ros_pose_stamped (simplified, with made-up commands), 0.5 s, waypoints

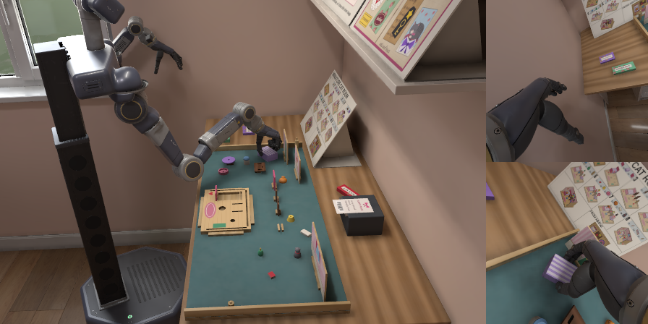R 604 -152 844, 0 0 -100, 100 9 0, 46, tips 15 14 124, 23 75 126, 6 76 125, -10 40 62, -21 39 56. L 367 368 1090, 0 0 -100, -100 0 0, 96, tips 15 12 123, 21 -106 124, 4 -106 125, -13 -107 122, -28 -104 102. Base. Camera -133 -1566 1697, 35 80 -49, 90 -42 -4
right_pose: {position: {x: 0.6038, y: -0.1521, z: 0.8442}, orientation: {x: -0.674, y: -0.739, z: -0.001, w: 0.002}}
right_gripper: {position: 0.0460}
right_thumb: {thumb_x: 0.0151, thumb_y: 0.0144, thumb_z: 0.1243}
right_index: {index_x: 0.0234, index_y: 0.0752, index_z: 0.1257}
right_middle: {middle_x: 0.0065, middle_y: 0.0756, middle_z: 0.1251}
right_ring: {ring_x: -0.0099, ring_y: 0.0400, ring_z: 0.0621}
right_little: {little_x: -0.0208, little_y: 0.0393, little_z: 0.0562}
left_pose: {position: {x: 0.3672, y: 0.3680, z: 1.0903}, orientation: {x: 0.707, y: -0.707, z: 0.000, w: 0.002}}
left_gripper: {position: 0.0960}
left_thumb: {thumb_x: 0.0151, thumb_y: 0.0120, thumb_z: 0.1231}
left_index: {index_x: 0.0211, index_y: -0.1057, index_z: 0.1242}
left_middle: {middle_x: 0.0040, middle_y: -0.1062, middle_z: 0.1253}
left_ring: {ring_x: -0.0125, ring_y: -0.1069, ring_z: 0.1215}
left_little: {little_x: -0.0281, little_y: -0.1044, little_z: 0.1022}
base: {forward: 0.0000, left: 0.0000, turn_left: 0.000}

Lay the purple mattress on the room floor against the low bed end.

right_pose: {position: {x: 0.6038, y: -0.1515, z: 0.8702}, orientation: {x: -0.674, y: -0.739, z: -0.001, w: 0.002}}
right_gripper: {position: 0.0315}
right_thumb: {thumb_x: 0.0160, thumb_y: 0.0234, thumb_z: 0.1234}
right_index: {index_x: 0.0229, index_y: 0.0697, index_z: 0.1252}
right_middle: {middle_x: 0.0064, middle_y: 0.0710, middle_z: 0.1243}
right_ring: {ring_x: -0.0098, ring_y: 0.0399, ring_z: 0.0582}
right_little: {little_x: -0.0211, little_y: 0.0404, little_z: 0.0522}
left_pose: {position: {x: 0.3673, y: 0.3680, z: 1.0903}, orientation: {x: 0.707, y: -0.707, z: 0.000, w: 0.001}}
base: {forward: -0.0001, left: -0.0001, turn_left: 0.000}
